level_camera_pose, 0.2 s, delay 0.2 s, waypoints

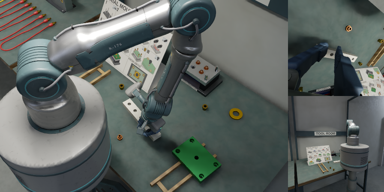R -12 1075 692, -24 94 25, -66 -34 66, 24. Base. Camera 1156, 0 79 62, 100 0 0
R497769423476594525434466566024 B500500500

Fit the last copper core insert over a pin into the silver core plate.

R495769421476594524433466566024
